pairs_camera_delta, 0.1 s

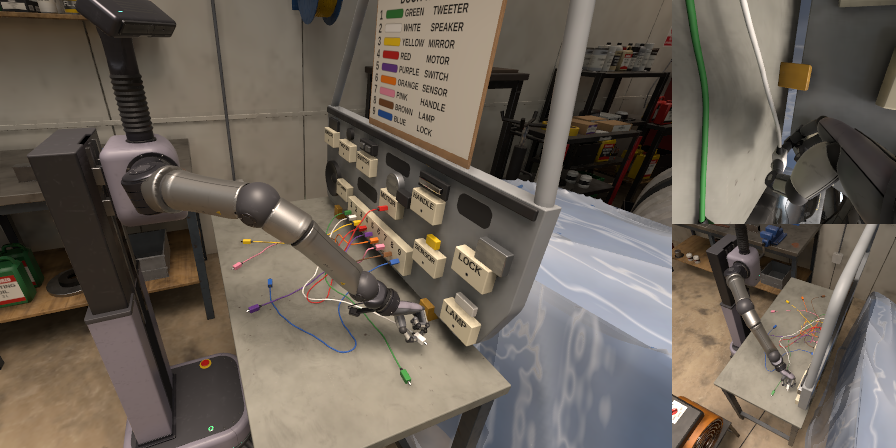R 202 276 819, 41 90 -12, 78 -28 56, 4, tips 15 27 91, 15 49 92, 6 37 53, -8 35 47. Base. Camera 673, 3 -88 -48

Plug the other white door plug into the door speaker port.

position x=-19 y=-9 z=-15 grip=-4 thumb thumb_x=+3 thumb_y=+21 thumb_z=-15 index index_x=+5 index_y=-21 index_z=-17 middle middle_x=+0 middle_y=+0 middle_z=+0 ring ring_x=+0 ring_y=+1 ring_z=-1 | base forward=+0 left=+0 turn_left=+0.0
